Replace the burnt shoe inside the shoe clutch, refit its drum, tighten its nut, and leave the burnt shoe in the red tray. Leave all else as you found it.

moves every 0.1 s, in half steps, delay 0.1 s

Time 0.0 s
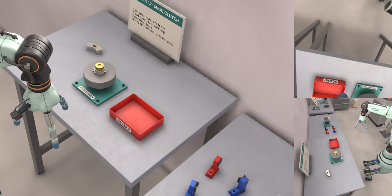C545 R446723440500600499454501589142t500418647i571541647m429541647e360666452

hold
B504501500
B515503500
B529506500
B542509500
B552512500
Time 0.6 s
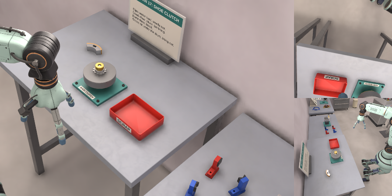C545 R452723445500600500454501589142t500418647i571541647m429541647e364666456

B557513499
B557513499
B553512500
B546510500
B535507500
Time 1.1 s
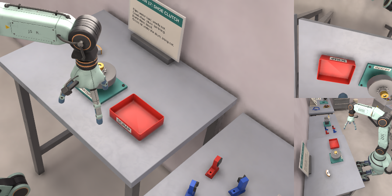C545 R476723466500600499454501589142t500418647i571541647m429541647e387666476

B521505500
hold
hold
hold
hold
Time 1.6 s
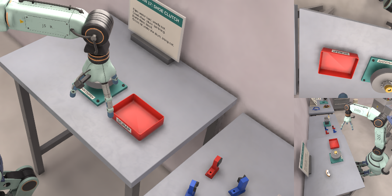C545 R481723470500600499454501589142t500418647i571541647m429541647e395666483

hold
hold
hold
R499506518500512500500t500508500i493496500m507496500
R498512541502526500500t500512500i490494500m510494500
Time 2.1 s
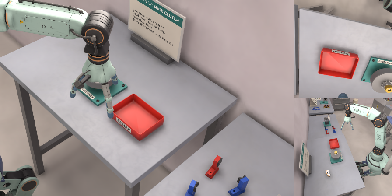C545 R481723471500600499455501589142t500418647i571541647m429541647e395666482

R494516563502538500500t500511500i490495500m510495500
R493520577500548500500t500508499i491495499m509495499
R492524589500556500500t500506500i491495500m509495500
R491526599502562500500t500505500i491494500m509494500
R493526601502564500500t500506500i490494500m510494500
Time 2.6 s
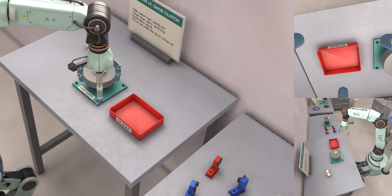C545 R480728491500600499496501600112t500434647i555532647m445532647e393665485

R492528603502566500500t500507500i490494500m510494500
R492528605502566500500t500508500i490494500m510494500
R493528601502564500500t500508500i490494500m510494500
R493528601502564500500t500508500i490494500m510494500
R493528601502564500500t500508500i491495500m509495500
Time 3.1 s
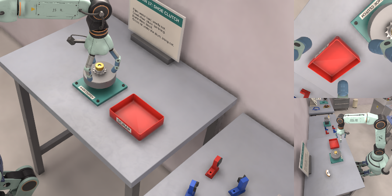C545 R477736519500600499554501584083t500445647i540523647m460523647e395666489

R492526597502562500500t500509500i495498500m505498500
R494524589502558500500t500511500i496498500m504498500
R494522581502552500500t500508500i499499500m501499500
R495518569502542500500t500510498i485491495m515491495
R496514557502536500500t500504500i499500500m501500500
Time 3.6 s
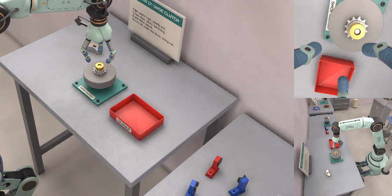C545 R475743543500600499589500545062t500459647i533519647m467519647e401670497

R497512543502528500500t500511497i487493496m512493496
R500508525500516500500t500500501i507504502m493504502
hold
hold
hold
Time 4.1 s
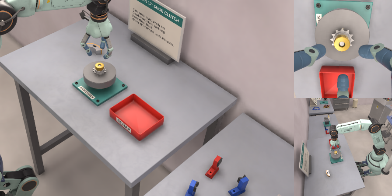C545 R474745551500600499596500529055t500464646i530518646m469518646e404673501

hold
hold
R500506498500542500500
R502510499500584500500
R502514499500598500500
R503514497500598500500
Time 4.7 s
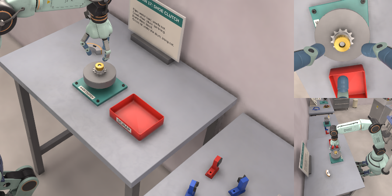C545 R475746551500600500600500498059t500463647i533519647m467519647e404673501

R503514497500600500500
R502512499500598500500
R502512499500598500500
R500512498500598500500
R501514496500600500500
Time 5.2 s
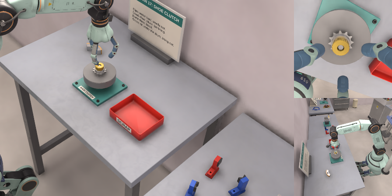C545 R475749550500600500559500419059t500463647i533519647m467519647e404673501

R503514497500600500500
R502512499500598502500
R502512499500598502500
R502514499500600500500
R502512499500592500500
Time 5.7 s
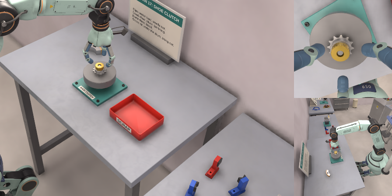C545 R476753550500600500469500405059t500463647i533519647m467519647e405674501

R502508499500558500500
hold
hold
hold
R496508501t500505500i496497500m504497500
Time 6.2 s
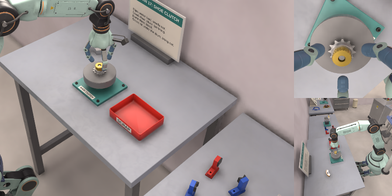C545 R476755549500600501431500427059t500463647i533519647m467519647e406674501

R493518504
R492522506t500505500i495498500m505498500
R491520504t500505500i495498500m505498500
R493516502t500505500i495498500m505498500
R495514503t500505500i496497500m504497500
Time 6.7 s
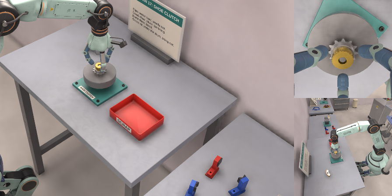C545 R475759550500600500431500427048t500469647i528516647m472516647e405674502

Rt500505500i496497500m504497500
R500502500500498500500t500505500i496497500m504497500
R500500500t500505500i495498500m505497500
R500500500500498500500t500505500i495498500m505498500
R500500500500496500500t500501500i495498500m505498500
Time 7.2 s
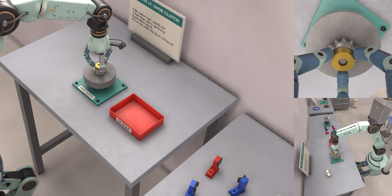C545 R474761551500600501432500427033t500476647i521512647m479512647e405674502

Rt500502499i499499499m501499499
R500500500500498500500t500517492i480488489m520488489
R500500500500496500500t500532481i464479471m536479471
R500500500500484500500t500540471i456474456m544475456
R500498500500472500500
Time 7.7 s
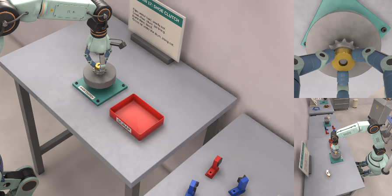C545 R474761551500600500435500424026t500479646i518511646m482510646e405674502

R498498500500456500500t500538473i458474458m543476458
R498498500500438500500
R498496500500418500500t500537474
R498496500500404498500
R498496500500398498500
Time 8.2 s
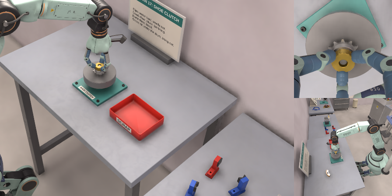C545 R474761551500600500478500402025t500480645i517512645m481509646e406674502

R498496500500396500500
R498496500500396500500
R499496498500396500500
R499496498500396498500
R500496500502396500500
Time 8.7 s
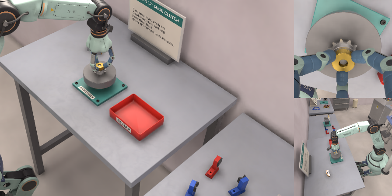C545 R474761551500600500568500427025t500480645i517512645m481509645e406674502

R500496500502396500500i459472458m544477457
R500496500500396498500
R500496500500396498500
R500494500500396500500
R500494500500398500500
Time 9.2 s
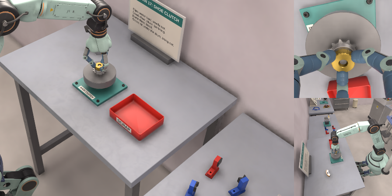C545 R474761551500600500599500516025t500480645i517512645m481510645e405674502

R500494500502396500500
R500494500502398500500
R500494500500398498500
R500494500500396498500
R500494500500396500500
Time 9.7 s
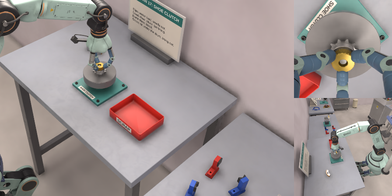C545 R474761551500600500542500591025t500480645i517511645m482510645e405674502

R500494500500396500500
R500494500500396500500
R500494500502398500500
R500494502502396500500i460472458m545478457
R498494501500396500500
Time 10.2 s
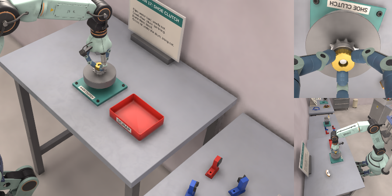C545 R474761551500600500449500586025t500480645i517511645m482510645e405674502

R498494500500396498500
R498492500500396498500
R498492500500396500500
R498492500500396500500
R498492500500404500500
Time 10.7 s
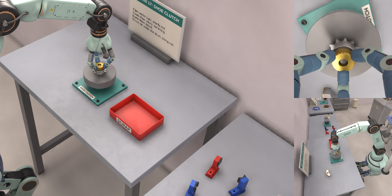C545 R474761551500600500400500496025t500480645i518510645m483511645e405674502

R498492500500438500500
R498494500500478500500
Ri458474458m543476458
hold
Rt500530482i465479472m535480471
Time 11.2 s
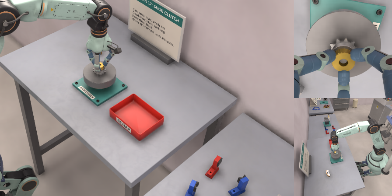C545 R474761551500600500408500460025t500480645i519509645m483511645e405674502

R498494500500502500500t500511495i486491493m514492493
R498496500500506500500t500499500i501500500m499500500
R498498500500510500500t500497500i502501500m498502500
R500498500500518500500t500496500i503502500m496503500
R500500500500552500500
R500502500500590500500m498501500
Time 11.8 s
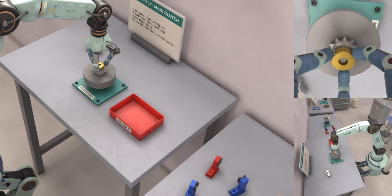C545 R474760551500600500405500467032t500476646i522511646m481513646e405674502

R500500500500606500500t500499500i501501500m498501500
R500500500500610502500t500498500i501502500m498500500
R500500500500610502500i501502500m497500500
R500502498500610500500t500498500
R500500500500610500500i501501500
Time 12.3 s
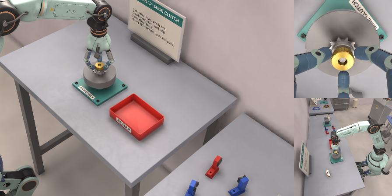C545 R474760551500600500418500558038t500473646i524513646m477514646e405674502

R500500500500608502500
R500500500500608502500
R500500500500610500500
R500500500500610500500
R500500500500610502500
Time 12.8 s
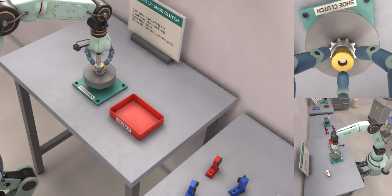C545 R474760551500600500507500600040t500472646i525514646m476514646e405674502

R500500500500608502500
R500500500500612500500
R500500500500612500500
R500500500500608502500
R500500500500610502500
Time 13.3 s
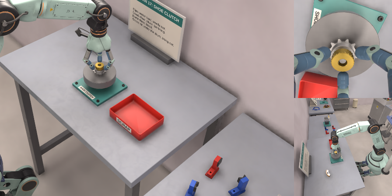C545 R474760551500600500590500544040t500472646i525514646m476514646e405674502

R500500500500608500500
R500500500500610500500
R500500500500612500500
R500500500500610500500
R500500500500608502500
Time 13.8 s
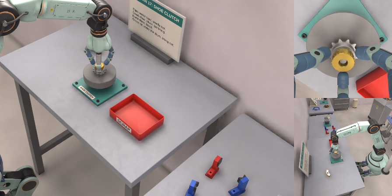C545 R474760551500600500584500445040t500472646i525514646m476514646e405674502

R500500500500610502500
R500500500500610500500
R500500500498608500500
R498500500498610500500
R500500500500610500500
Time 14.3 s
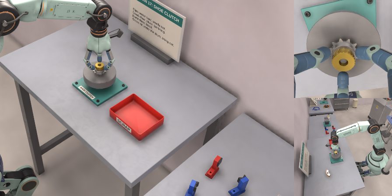C545 R474760551500600500496500400040t500472646i525514646m476514646e405674502

R500500500500600500500
R500500500500564500500
R500500500500522500500
hold
hold
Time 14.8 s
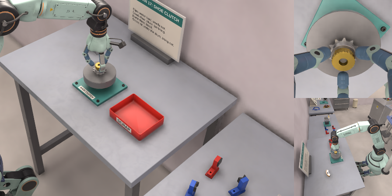C545 R474760551500600500433500426040t500472646i525514646m476514646e405674502

R500500500500498500500t500504500i496498500m503498500
R500500500500496502500
R500500500500494502500i496498500
R500500500500494500500t500504500i496498500m503498500
R500500500500494498500i496498500m503498500
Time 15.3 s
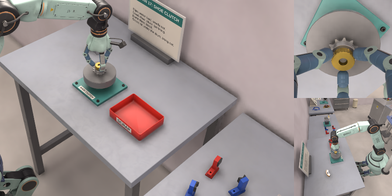C545 R474760551500600500435500424033t500476646i521512646m478513646e406674502

R500500500500486500500t500504501i501500500m503498501
R500500500500450500500t500499500i499499499m499500500
R500500500500412500500t500515493i480488489m519490490
R498500500500394500500t500528484i465480475m534481475
R500500500502390500500t500538473i456474457m543476458
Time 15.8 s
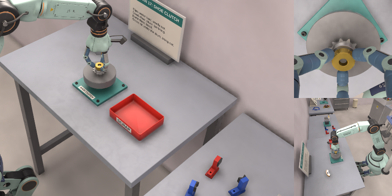C545 R474760551500600500467500406028t500478646i519511646m481510646e405674502

R500498500502390500500
R500498500500388498500i458474458m542477459
R498496500500390498500
R500496500500390500500t500535475
R500496500502390500500
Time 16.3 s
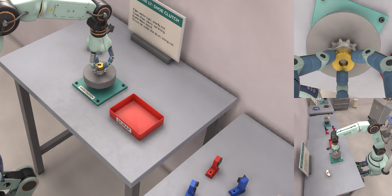C545 R474760551500600500564500423024t500480645i517512645m482509645e405674502

R500496500502392500500
R500496500500390500500
R500496500500390500500
R500496500502388500500
R500496500502390500500
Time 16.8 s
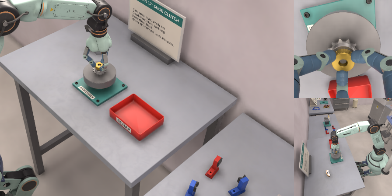C545 R474760551500600500599500516025t500480645i517511645m481509645e405674502

R500496500500390498500
R500496500500390498500
R500496502500388500500
R500496502500390500500
R500496502500390500500
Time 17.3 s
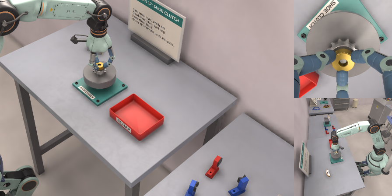C545 R474760551500600500537500593025t500480645i517511645m481509645e405674502

R500496502500392500500i459473458m543478460
R500496502500390500500
R500496502502390500500
R500496502502388500500
R500496502500388498500
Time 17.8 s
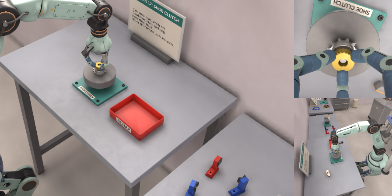C545 R474760551500600500439500580024t500480645i517511645m482510645e406674502

R498496501500388498500
R498496501500388500500
R498496500500392500500
R498496500502400500500
R498496500502436500500
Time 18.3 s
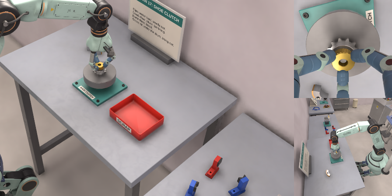C545 R474760551500600500401500487024t500480645i518510645m482510645e405674502

hold
R498496500500496498500
hold
hold
R498496500500502500500t500528483i465478471m535481473
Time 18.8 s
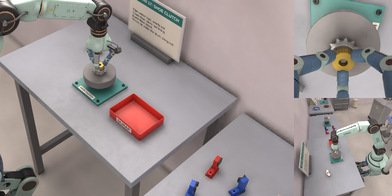C545 R474760551500600500408500460024t500480645i518510645m482510645e405674502

R498498500500506500500t500510495i486491493m514493493
R498500500500510500500t500499500i501500500m499500500
R500500500500518502500t500497500i502502500m497501500
R500500500500552502500t500497500i503503500m496502500
R500500500500590500500
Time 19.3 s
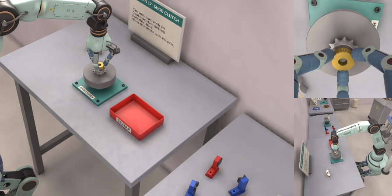C545 R474760551500600500406500467030t500477646i520511646m481511646e405674502

R500500500500608500500
R500500500500608500500i501501500m499501500
R500502500500608502500t500498500i502501500m498501500
R500500500500610502500t500497501m498502501
R500500500498610501500
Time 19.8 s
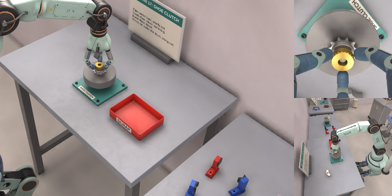C545 R474760551500600500418500558035t500475645i523513646m478513646e405674502

R500500500498608500500t500498501i501501501
R500500500500608500500
R500500500500610500500m499500500
R500500500500610502500
R500500500500610502500
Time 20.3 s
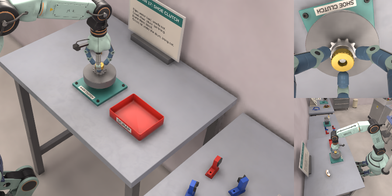C545 R474760551500600500508500600040t500472647i524514647m476514646e405674502

R500500500500612500500
R500500500500610500500
R500500500500610500500
R500500500500610502500
R500500500500610502500
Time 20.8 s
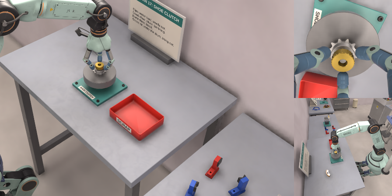C545 R474760551500600500590500544041t500472647i524515647m475514646e405674502

R500500500500610500500
R500500500500610500500
R500500500500612500500
R500500500498610501500
R500500500500610502500
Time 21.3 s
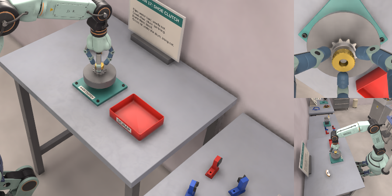C545 R474760551500600500584500446041t500472647i524515647m475514646e405674502

R500500500500610500500
R500500500498610500500
R500500500498608500500
R500500500500610500500
R500500500500610500500
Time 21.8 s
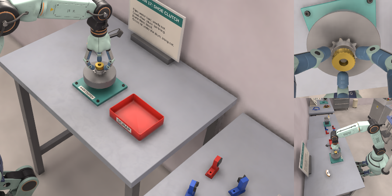C545 R474760551500600500496500400041t500472647i524515647m475514646e405674502

R500500500500600500500
R500500500500566500500
hold
hold
hold
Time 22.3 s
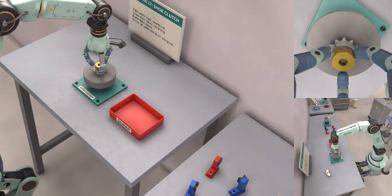C545 R474760551500600500433500426041t500472647i524515647m475514646e405674502

R500500500500498500500t500505500i495497500m504498500
R500500500500496500500
R500500500500494500500t500505500i495497500m504498500
R500500500500494500500t500505500i495497500m504498500
R500500500500494500500t500505500i499499499m504498500
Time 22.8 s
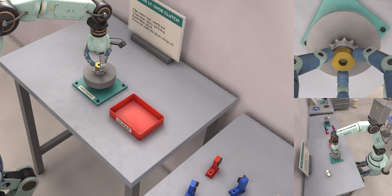C545 R474760551500600500435500424031t500477647i520512647m479512646e405674502

R500500500500488500500t500500499m504498500
R500500500500452500500t500508497i489493495m509495496
R500500500500412500500t500523488i471482482m527485483
R500500500500392500500t500531482i463478472m535481473
R500498500500390500500t500533479i461476467m538479468
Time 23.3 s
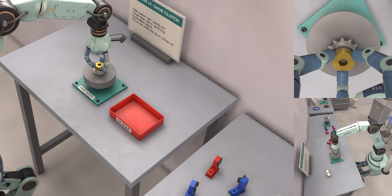C545 R474760551500600500476500403026t500479646i518511646m481510646e405674502

R498498500500390500500t500536475i459474461m541478462
R498498500502388500500t500538472i457473456m544476457
R498498500502388500500
R500496500500390498500t500537473
R500496500500390498500i457472456
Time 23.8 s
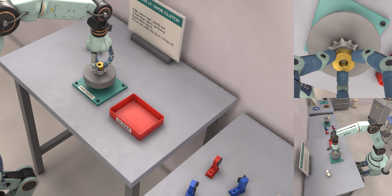C545 R474760551500600500572500430024t500481645i517512646m482510646e405674502

R500496500502390500500
R500496500502388500500
R500496500500390500500
R500496500500390500500
R500496500500388500500
